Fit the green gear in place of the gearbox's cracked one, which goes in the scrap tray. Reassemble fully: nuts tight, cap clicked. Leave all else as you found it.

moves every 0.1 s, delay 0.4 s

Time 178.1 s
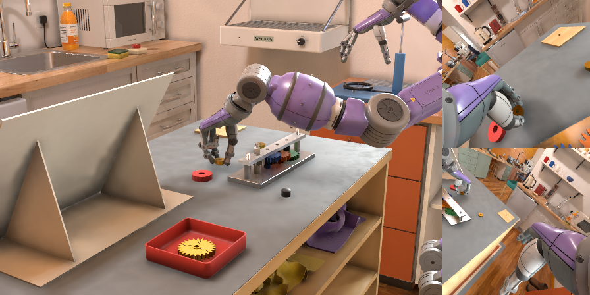C518 R602565657500600500406500533096t515488623i521606624m504606625r487607622e631516724 L501609585501600500582499443019t514473624i524440626m506438625r490459560e589581559

L520480468500501499500t503486497r500499499
L515490475
L510497483r499499499
L506503492
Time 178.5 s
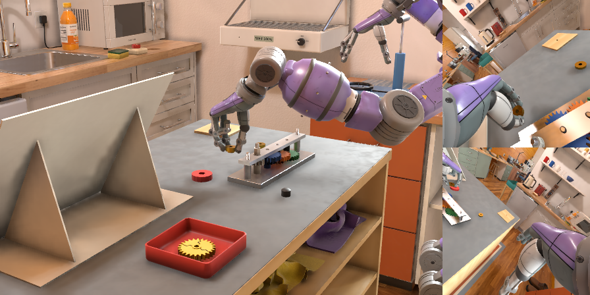C518 R602565657500600500406500533096t515488623i521606624m504606625r487607622e631516724 L509598572500600499581500442019t514473625i524440626m506438625r490458557e595577549

L502504497
hold
hold
hold
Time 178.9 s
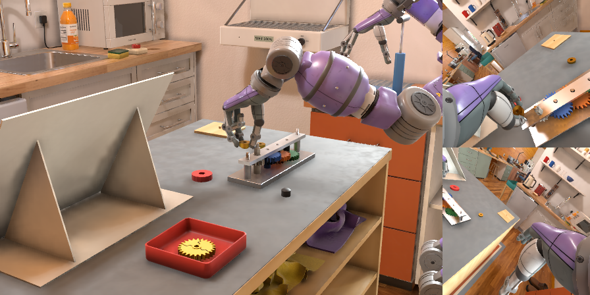C518 R602565657500600500406500533096t515488623i521606624m504606625r487607622e631516724 L515594562501600499581499441019t515473625i524440626m506438625r490457556e599576544

hold
L501501500
L502502500
L502503499
L501503499
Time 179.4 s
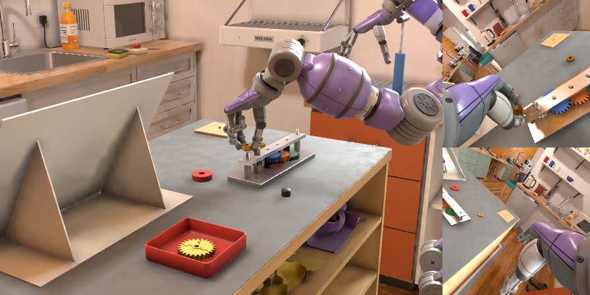C518 R602565657500600500406500533096t515488623i521606624m504606625r487607622e631516724 L515595562501600499581499441019t515473625i524440626m506438625r489457556e599576544

L500503500
L500503501e502498497
L500504500
L500505499
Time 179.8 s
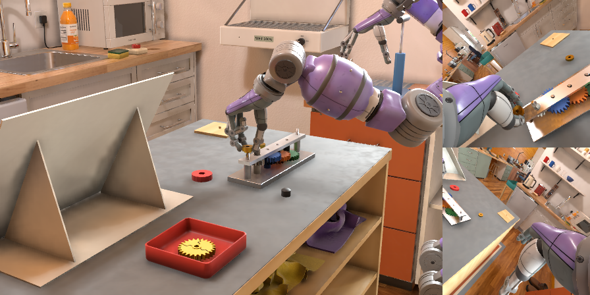C518 R602565657500600500406500533096t515488623i521606624m504606625r487607622e631516724 L516596562501600499581499441019t515473625i524440626m506438625r489457556e600577544

L500505500
hold
L500501500
Lt501486497
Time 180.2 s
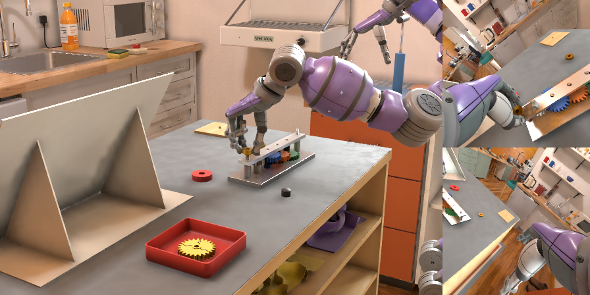C518 R602565657500600500406500533096t515488623i521606624m504606625r487607622e631516724 L515598562501600499581499441019t515473625i524440626m506438625r489457556e601576543

hold
hold
L500500500t500493498i499504499m500503499
L500501500t501500500i500501500m500501500
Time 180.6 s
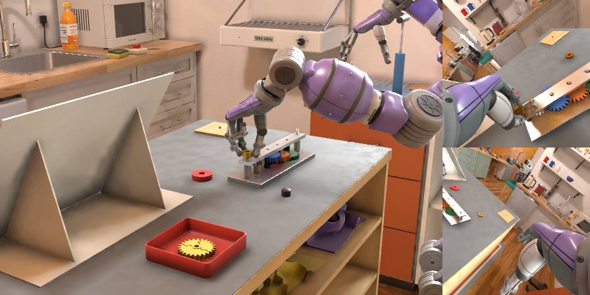C518 R602565657500600500406500533096t515488623i521606624m504606625r487607622e631516724 L515599562501600499581499441019t515473625i524440626m506438626r489457556e601577543

Lt500501500i500499500m500499500
Lt500501500i500498500m500498500
Lt500502500i500498500m500497500
L499501500t500503500i500497500m500497500
L496499502500501501500t500507499i500490499m500492499r500501504
L491498504t500511499i500485499m500488499r500501505
L486499500500500501500t500513500i500483500m500485500r501501505
L482500496t500511500i500489500r501501505
L482500500r500501505
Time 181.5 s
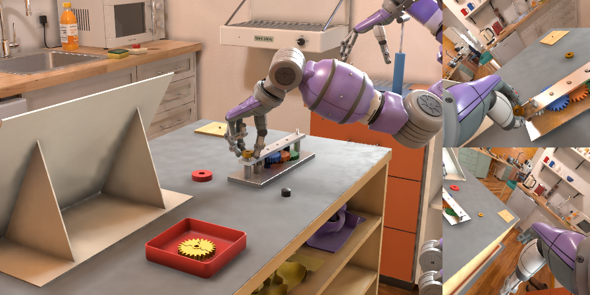C518 R602565657500600500406500533096t515488623i521606624m504606625r487607622e631516724 L515599562501600499581499441026t515476625i524436626m506434626r489457556e601577543

L485499506t500500499r500501504
L489499510t500497500
L493500512t501495500
L497500514t503494500
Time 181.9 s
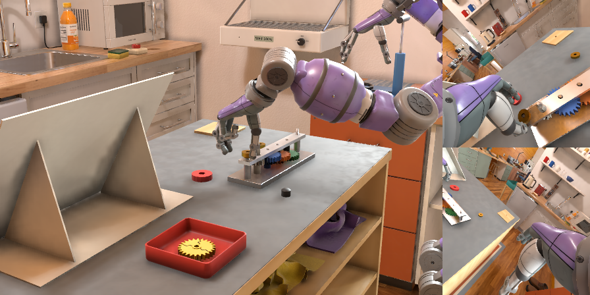C518 R602565657500600500406500533096t515488623i521606624m504606625r487607622e631516724 L509599562500600500581500441057t515491625i524419626m506419625r490459563e594575549

L501500515t506493501
L506501513t509493501
L511501510t512496501
L514501505t515500501
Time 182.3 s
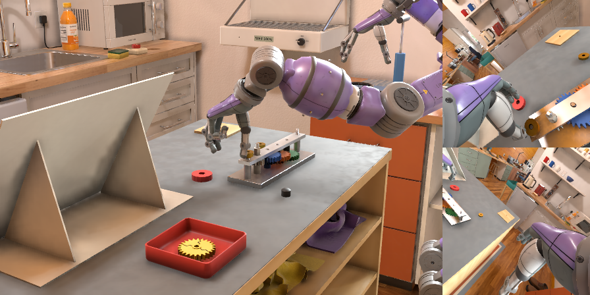C518 R602565657500600500406500533096t515488623i521606624m504606625r487607622e631516724 L505599565500600499581500441060t510493624i524418625m506418625r490460566e591575553

L514501498t511505501
L512501493t506507500
L508500490t500507500
L503501488t497507500
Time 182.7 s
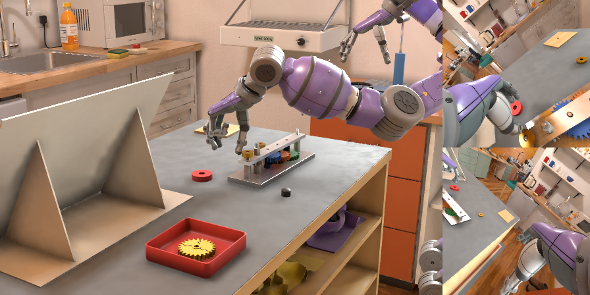C518 R602565657500600500406500533096t515488623i521606624m504606625r487607622e631516724 L507599570499600499580500440048t514481624i524418625m506418626r490460566e594577551

L499501487t494506500
L494500489t492504500
L490500492t491502500
L488500496t490498500
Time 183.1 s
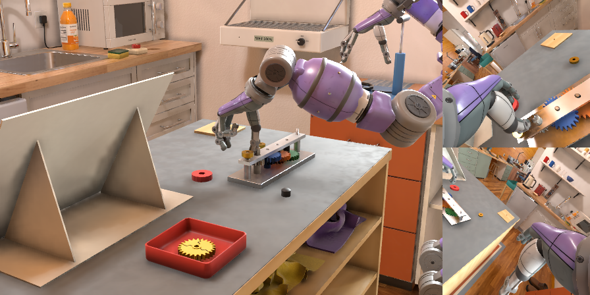C518 R602565657500600500406500533096t515488623i521606624m504606625r487607622e631516724 L511599567499600499581500441054t523487624i524418625m506418626r490460566e597578547

L487500501t491494500
L489500507t494492500
L492500511t497490500
L496500513t501492500
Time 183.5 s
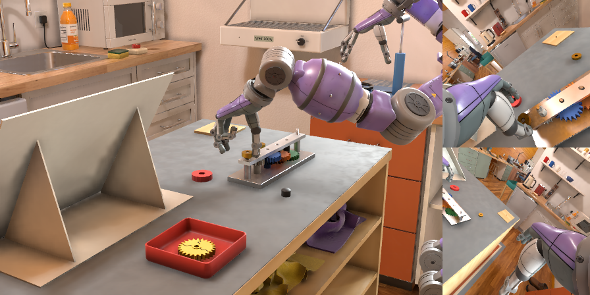C518 R602565657500600500406500533096t515488623i521606624m504606625r487607622e631516724 L509599563500600500581500441064t519496624i524418625m506418626r490460566e595576549

L501500514t504493500
L506500512t506495500
L510500509t509498501
L513501503t510502501
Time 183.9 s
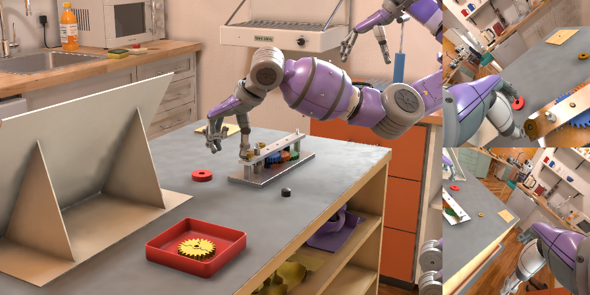C518 R602565657500600500406500533096t515488623i521606624m504606625r487607622e631516724 L505599566500600499581500441058t508491624i524418625m506418626r490460566e592575553

L513501498t509506501
L511501493t506509501
L509501489t503512501
L504501487t499513501
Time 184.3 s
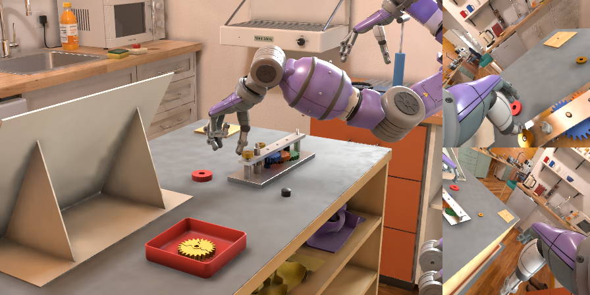C518 R602565657500600500406500533096t515488623i521606624m504606625r487607622e631516724 L507599570499600499580500441047t511480623i524418625m506418626r490460566e594578550

L499501486t495513500
L494500487t492510500
L490500490t491505500
L488500496t490500500
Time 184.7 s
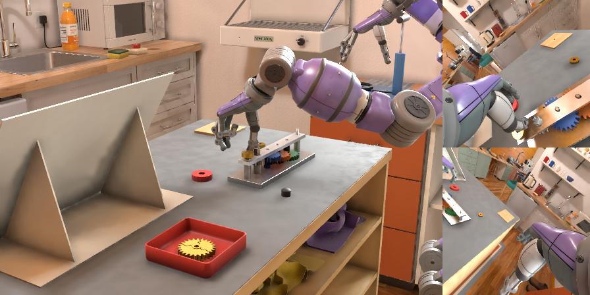C518 R602565657500600500406500533096t515488623i521606624m504606625r487607622e631516724 L511599568499600499581500441050t523483624i524418625m506418626r490460566e597578547

L488500502t493496500
L490500507t496494500
L492500510t499493500
L497500512t502493500
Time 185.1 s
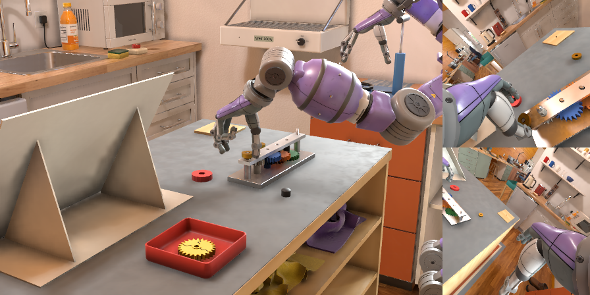C518 R602565657500600500406500533096t515488623i521606624m504606625r487607622e631516724 L508599563500600500581500441064t517497624i524418625m506418626r490460566e594576550

L501500513t505492500
L506500512t508492500
L511500510t512494501
L514500506t516498501
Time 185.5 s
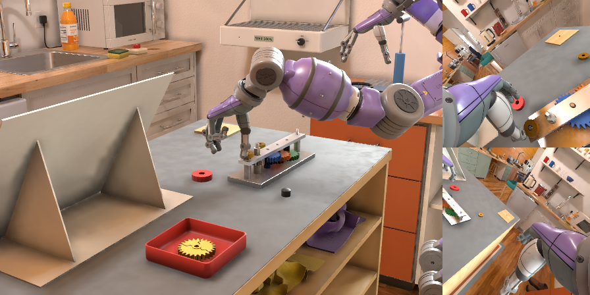C518 R602565657500600500406500533096t515488623i521606624m504606625r487607622e631516724 L505599566500600500581500441062t508494624i524418625m506418626r490460566e591575553

L515501499t516505502
L512501492t508508501
L508501488t503509501
L503500488t498507500
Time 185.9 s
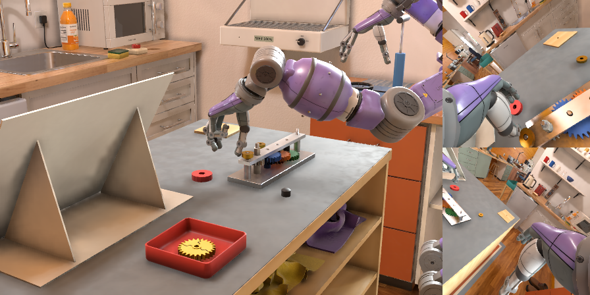C518 R602565657500600500406500533096t515488623i521606624m504606625r487607622e631516724 L507599570499600499580500440047t510480623i524418625m506418626r490460566e594578551

L499501488t495508500
L494501488t493507500
L490501490t491505500
L488500495t490500500
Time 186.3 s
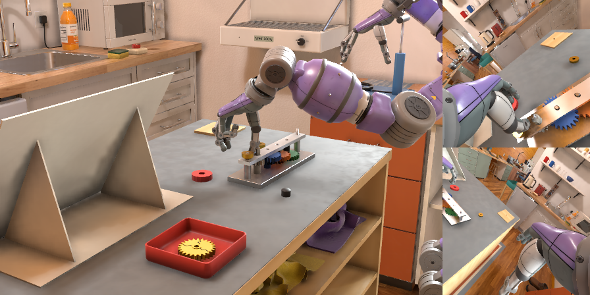C518 R602565657500600500406500533096t515488623i521606624m504606625r487607622e631516724 L511599568499600500581500441051t524484624i524418625m506418626r490460566e597578547

L488500501t489495500
L489500507t491492500
L491500511t495490500
L496500513t500490501
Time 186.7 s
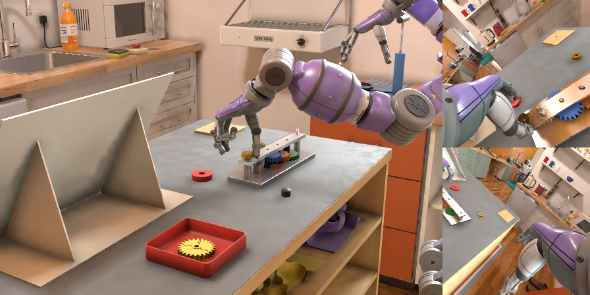C518 R602565657500600500406500533096t515488623i521606624m504606625r487607622e631516724 L509599563500600500581500441064t521497624i524418625m506418626r490460566e594577550

L501500513t504492501
L507500511t506495501
L511500508t508499501
L513501503t509503501
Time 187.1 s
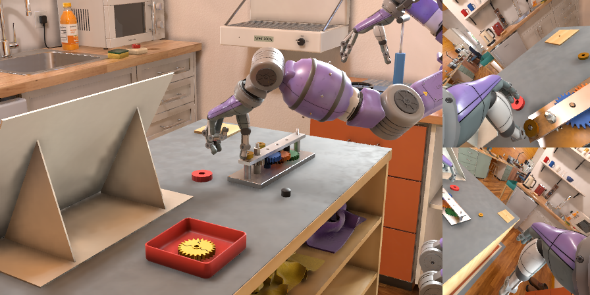C518 R602565657500600500406500533096t515488623i521606624m504606625r487607622e631516724 L505599566500600500581500441059t507492624i524418625m506418626r490460566e591576553

L513501498t509507500e512501486
L514501493t507510500
L514501488t503512500
L509501483t499512500
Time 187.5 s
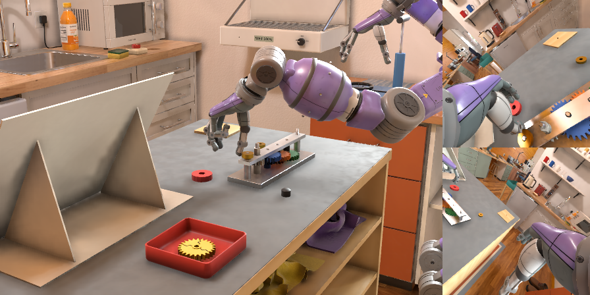C518 R602565657500600500406500533096t515488623i521606624m504606625r487607622e631516724 L507599570499600499580500441047t511480624i524418625m506418626r490460566e594578551

L503500482t496510500
L501500489t496501500
Lt496498500
Lt498496500
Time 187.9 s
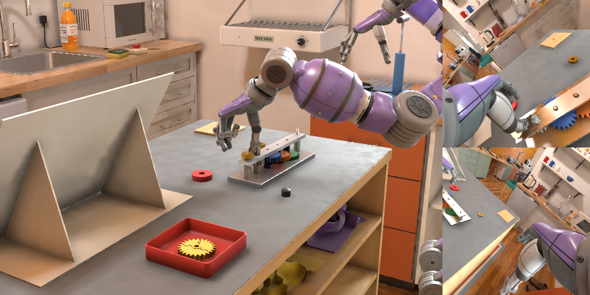C518 R602565657500600500406500533096t515488623i521606624m504606625r487607622e631516724 L513600567499600499581500441054t520487624i524418625m506418626r490460566e599578545

L500500500
hold
L497501500
L495501500
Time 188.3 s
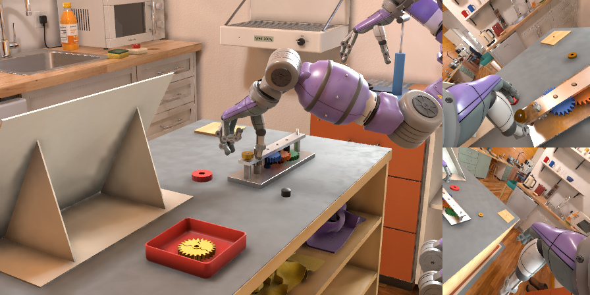C518 R602565657500600500406500533096t515488623i521606624m504606625r487607622e631516724 L513600563499600500581500441057t515490624i524418625m506418626r490460566e599577545

L494500500
L494500499501500500500
L494500500t499498500
L494500500500500500500
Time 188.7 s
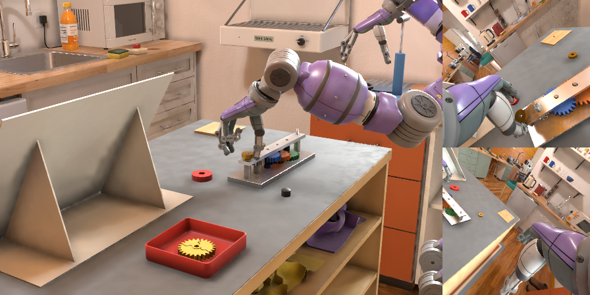C518 R602565657500600500406500533096t515488623i521606624m504606625r487607622e631516724 L512600563500600500581500441056t516489624i524418625m506418626r490460566e598577546

L494500500t499496500
L494500500
L493500501t500495500
L493500502t500494500
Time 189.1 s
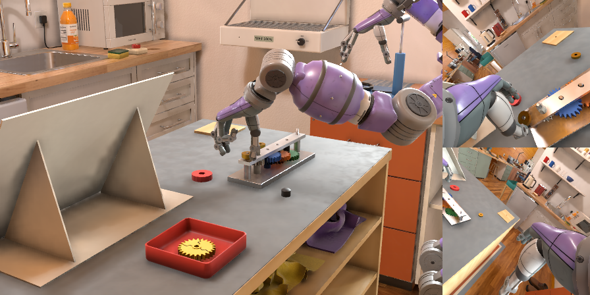C518 R602565657500600500406500533096t515488623i521606624m504606625r487607622e631516724 L510600563500600500581500441059t515492624i524418625m506418626r490460566e596577548

L494500502t500493501
L494500503500500500500
L494500504t502493500
L495500504t503494500
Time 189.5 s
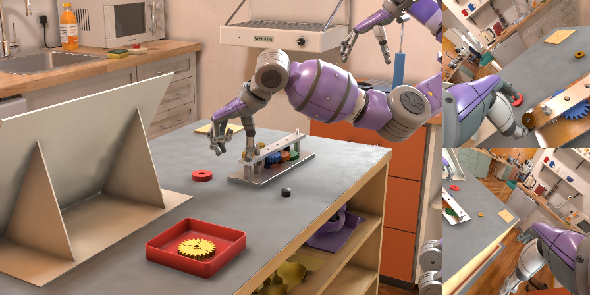C518 R602565657500600500406500533096t515488623i521606624m504606625r487607622e631516724 L507600563500600500581500441059t514492624i524418625m506418626r490460566e594576550

L496500504t504497500
L497500505t503499500
L497500505t503501500
L498500506t503502500
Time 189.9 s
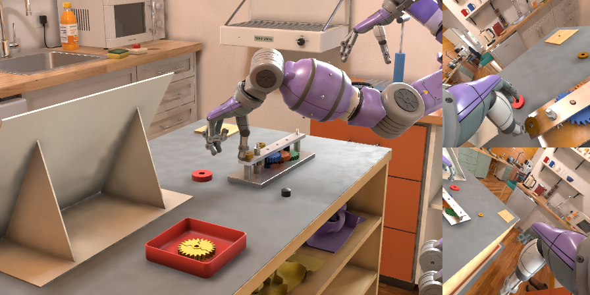C518 R602565657500600500406500533096t515488623i521606624m504606625r487607622e631516724 L505600564500600500580500441052t513485625i524418625m506418626r490460566e591575553

L500500506
L501500505t501503500
L501500505t501504500
L503500505
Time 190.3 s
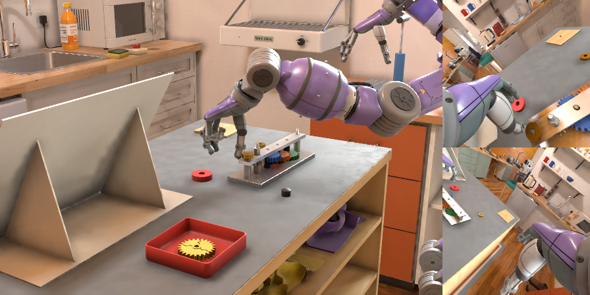C518 R602565657500600500406500533096t515488623i521606624m504606625r487607622e631516724 L504600566500600500580500441052t516485625i524418625m506418626r490460566e590574554

L504500505t502505500
L505500504
L506500503t503506500
L506501502
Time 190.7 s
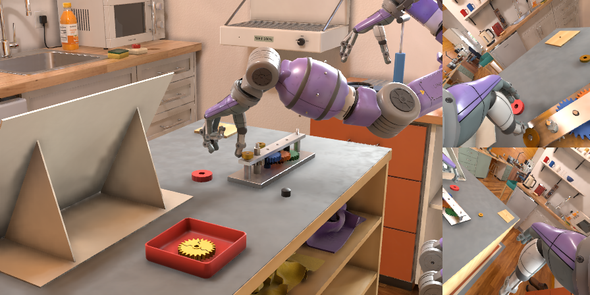C518 R602565657500600500406500533096t515488623i521606624m504606625r487607622e631516724 L504600569500600500580500441053t514486624i524418625m506418626r490460566e591575554

L507501501t503508500
L507501499t503509500
L507501497t502510500
L507501496t501511500
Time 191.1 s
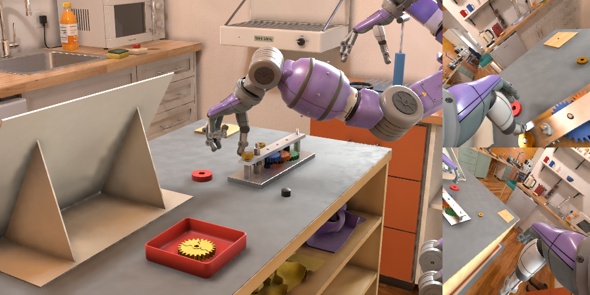C518 R602565657500600500406500533096t515488623i521606624m504606625r487607622e631516724 L506600570500600500580500441052t515484624i524418625m506418626r490460566e592577553

L507501495t499512500
L506501494t496511500
L505500493t494510499
L503500493t493507499
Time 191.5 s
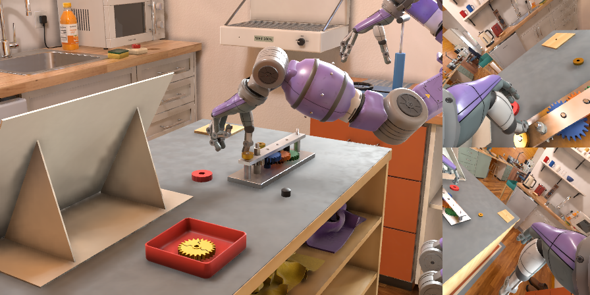C518 R602565657500600500406500533096t515488623i521606624m504606625r487607622e631516724 L508600571500600500580500441053t520485624i524418625m506418626r490460566e594578550

L502500493t492504499
L501500493t492501500
L500500492t491498500
L500500492t492496500
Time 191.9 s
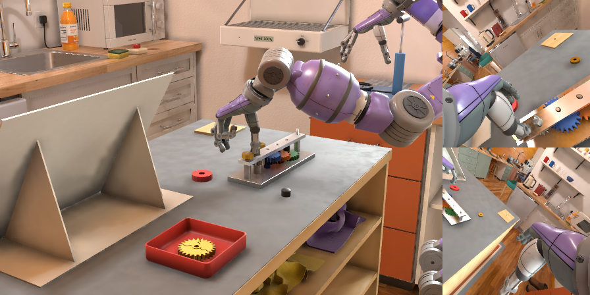C518 R602565657500600500406500533096t515488623i521606624m504606625r487607622e631516724 L510600569500600500581500441062t520495624i524418625m506418626r490460566e596578548

L499500493t493493500
L497500494t495492500
L496500495t498491500
L496500496t501492500
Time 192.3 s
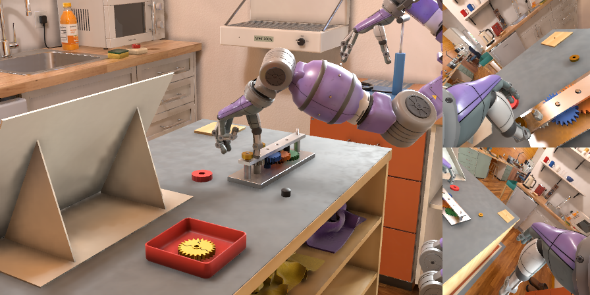C518 R602565657500600500406500533096t515488623i521606624m504606625r487607622e631516724 L511600566500600500581500441064t514497624i524418625m506418626r490460566e597578547

L495500497t502492500
L494500498t503493500
L493500500t503493500
L493500501t503493500
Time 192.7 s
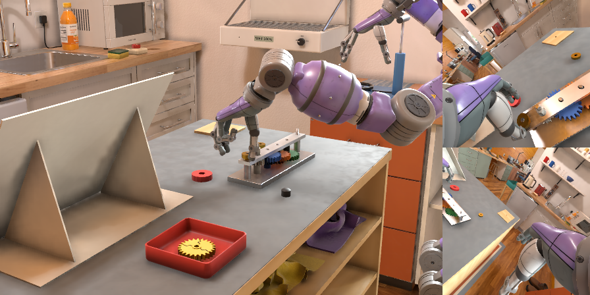C518 R602565657500600500406500533096t515488623i521606624m504606625r487607622e631516724 L510600564500600500581500441059t510492624i524418625m506418626r490460566e596577548

L494500501t503494500
L494500502t504494500
L494500504t504495500
L495500504t504497500
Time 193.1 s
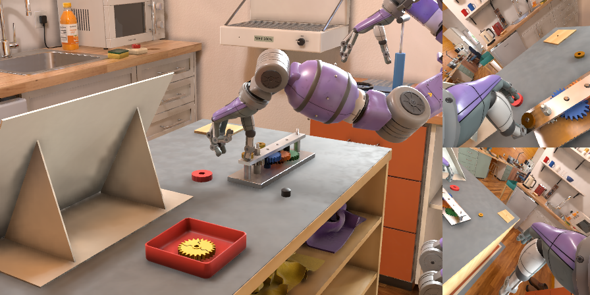C518 R602565657500600500406500533096t515488623i521606624m504606625r487607622e631516724 L507600563500600500581500441056t512489624i524418625m506418626r490460566e594576551

L496500504t503500501
L497500505
L497500505t503502501
L498500506
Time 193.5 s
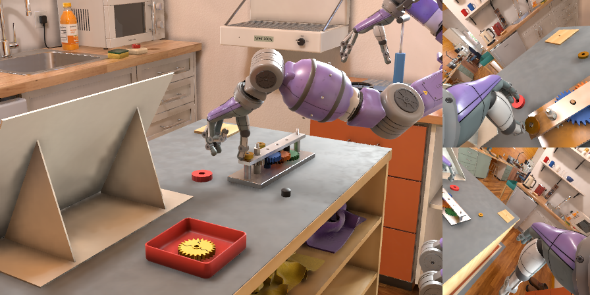C518 R602565657500600500406500533096t515488623i521606624m504606625r487607622e631516724 L505600564500600500580500441051t515484624i524418625m506418626r490460566e591575553

L500500506t503502500
L501500506t502503500
L501500505t502504499
L503500505
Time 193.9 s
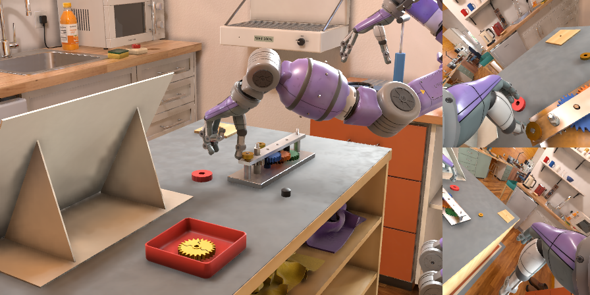C518 R602565657500600500406500533096t515488623i521606624m504606625r487607622e631516724 L503600566500600500580500441052t515485625i524418625m506418626r490460566e590575555

L504500505t502505500
L505500504t502505500
L505501503t502506500
L506501502t502507500
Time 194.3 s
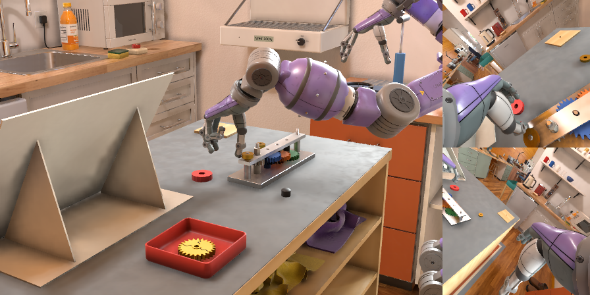C518 R602565657500600500406500533096t515488623i521606624m504606625r487607622e631516724 L504600568500600500580500441053t515485624i524418625m506418626r490460566e591576554

L507501501
L507501499t502508500
L507501497t502509500
L507501496t501510500
